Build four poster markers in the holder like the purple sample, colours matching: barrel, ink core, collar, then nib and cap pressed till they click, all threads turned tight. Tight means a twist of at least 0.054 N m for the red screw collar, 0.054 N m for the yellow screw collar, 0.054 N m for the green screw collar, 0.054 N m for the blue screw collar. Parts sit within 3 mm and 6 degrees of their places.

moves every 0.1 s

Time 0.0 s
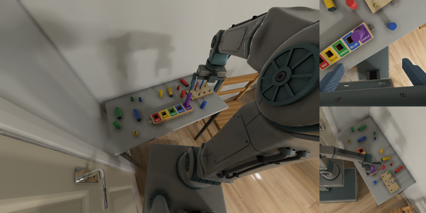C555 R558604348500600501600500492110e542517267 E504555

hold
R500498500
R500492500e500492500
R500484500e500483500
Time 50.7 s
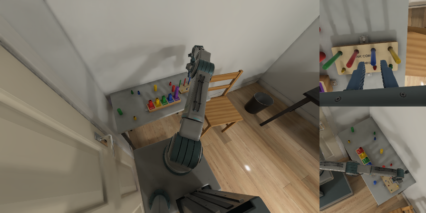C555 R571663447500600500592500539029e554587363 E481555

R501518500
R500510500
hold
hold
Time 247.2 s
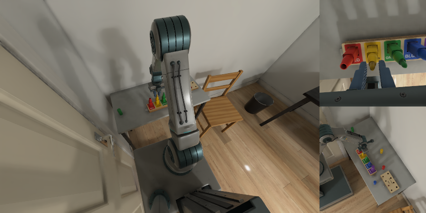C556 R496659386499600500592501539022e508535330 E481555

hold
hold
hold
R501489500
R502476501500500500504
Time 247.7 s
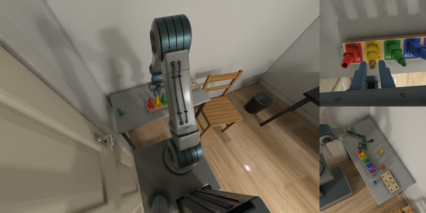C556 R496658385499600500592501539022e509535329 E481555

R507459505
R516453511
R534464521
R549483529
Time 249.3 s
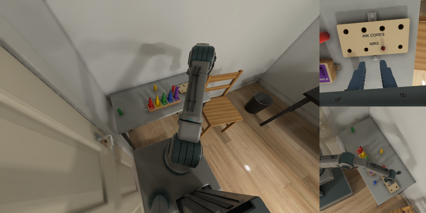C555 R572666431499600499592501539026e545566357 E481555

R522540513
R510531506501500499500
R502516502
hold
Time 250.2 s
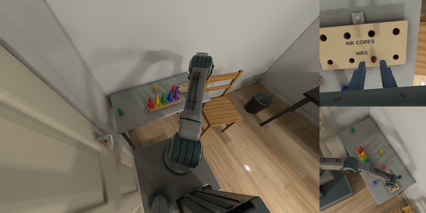C555 R577679434500600500592500539026e550580363 E481555

R501521500
R500512500
hold
hold
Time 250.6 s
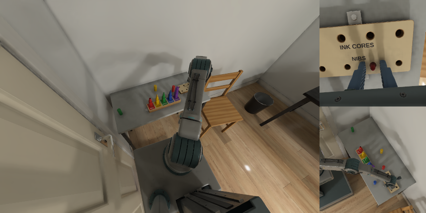C556 R577687434500600500592500539026e551584363 E481555

R499500499500500500474
hold
R500500500
hold
hold
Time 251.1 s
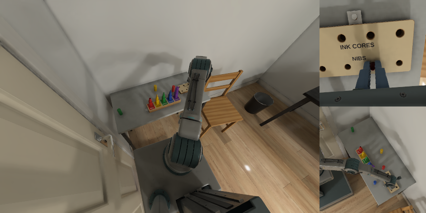C555 R577687434500600500592500539008e551584363 E481555

hold
R500489500
R500476500
R500458501
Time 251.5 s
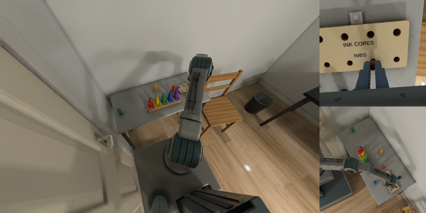C555 R577680434500600500592500539008e550581363 E481555

R499447500
R496439498
R489439493
R474448486
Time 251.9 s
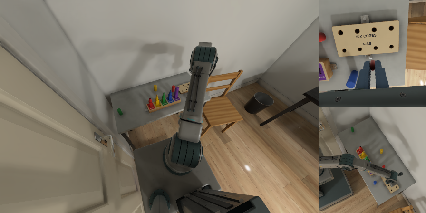C555 R574656432500600500592500539008e548567357 E481555

R460461478
R449475471e467458476
R446485468
R444493468
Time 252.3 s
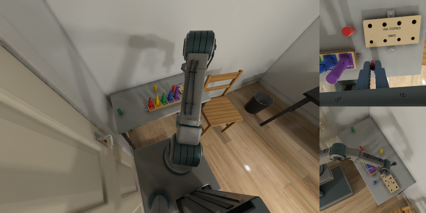C555 R556647422500600500592500539008e535549347 E481555

R444497468
R443498467
R443498467
R444498467
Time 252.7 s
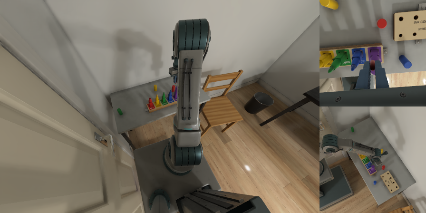C555 R530646407500600500592500539008e524539337 E481555

R444498468
R443498468
R443498467
R444498467
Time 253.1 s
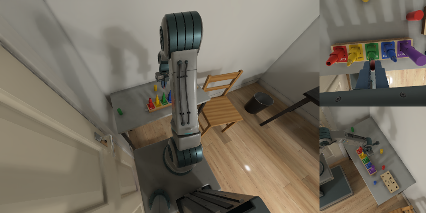C555 R509645395500600500592500539008e515532327 E481555

R444499468
R446505469
R452513472
R468519481
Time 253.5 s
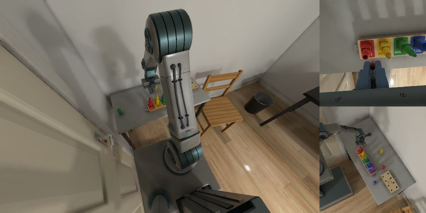C555 R487648382500600500592500539008e506530321 E481555

R484521490500500500500
R495515496
hold
hold
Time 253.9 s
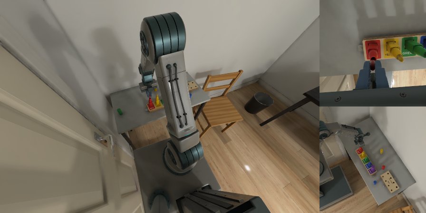C555 R483653380500600500592500539008e503532323 E481555

hold
hold
hold
R500503500
R500507500500500501500
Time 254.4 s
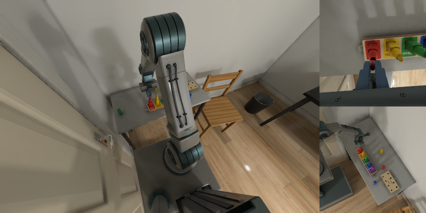C555 R483654380500600500592500539008e503532323 E481555

R501510500
R501511500
R500507500
hold
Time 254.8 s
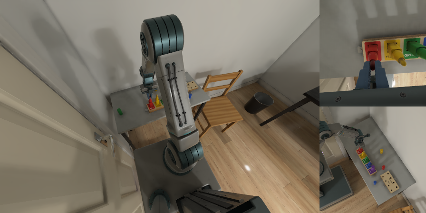C556 R483658380499600500592501539008e503534326 E481555

hold
hold
R500503500
R500507500
R500509500
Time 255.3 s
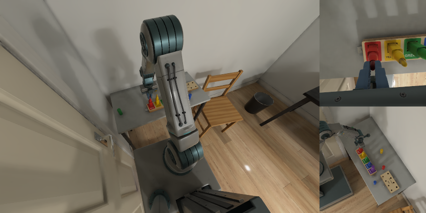C555 R483658380499600500592501539008e502534326 E481555

R500509500
R501510500
R501512500
hold
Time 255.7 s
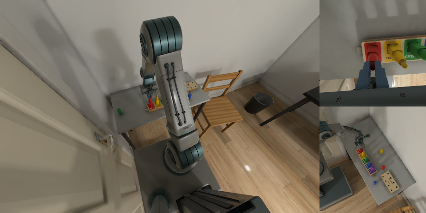C555 R483660381499600500592501539008e502535328 E481555

hold
R500504500
R499497500
R499496501
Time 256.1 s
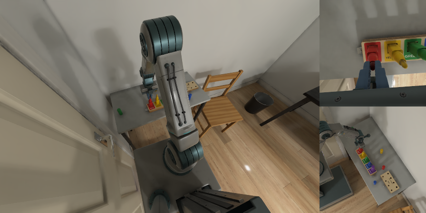C556 R483659380500600500592501539008e502535326 E481555

hold
R500498500
hold
hold
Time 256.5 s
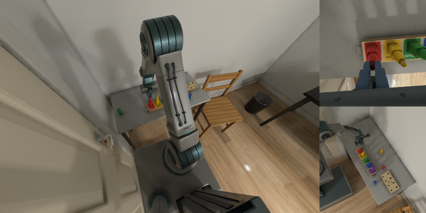C555 R483658380500600500592501539008e502534326 E481555

R500502500
R500503499500500500514
R500503499
hold
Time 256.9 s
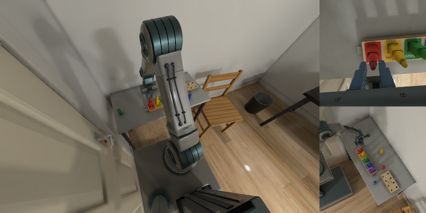C555 R483659380500600500592500539022e502535327 E481555

hold
hold
hold
R502489501
R507477502500500500524
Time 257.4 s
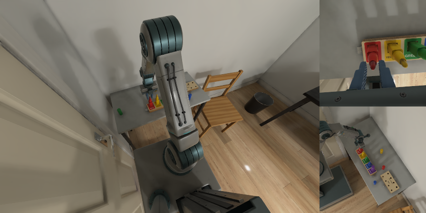C556 R483658380500600500592500539022e503534326 E481555

R522466506
R538464511
R554473516
R562486518
